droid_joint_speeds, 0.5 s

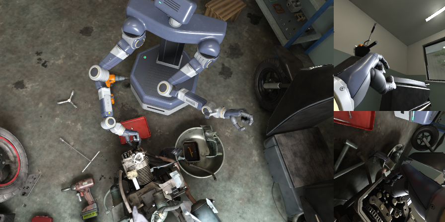R joints 33 58 -84 57 -63 56 7, 606 -48 288, 70 57 -43, -71 61 -35, 2, tips 17 39 124, 23 57 125, 5 54 123, -11 43 56, -22 42 51. L joints -40 52 83 113 -35 15 14, 453 483 677, 66 75 4, 41 -31 -86, 12, tips 18 -28 106, 17 -66 108, 6 -43 74, -10 -40 66, -22 -39 60. Torso joints 22. Base. Camera 881 62 1641, -38 1 -92, -24 97 11

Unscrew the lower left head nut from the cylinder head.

[-0.20, 0.60, -0.77, 0.59, -1.30, -0.42, 0.30, 1.00, -0.003, 0.001, 0.000, 0.000, 0.000, 0.000, 0.001, 0.003, 0.003, 0.000, 0.000, 0.000, 0.000, 0.000, 0.000, 0.00, 0.00, 0.00, 0.00, 0.00, 0.00, 0.00, 0.87, 0.000, 0.000, 0.000, 0.000, 0.000, 0.000, 0.000, 0.000, 0.000, 0.000, 0.000, 0.000, 0.000, 0.000, 0.000, 0.000, 0.000, 0.000, 0.000]
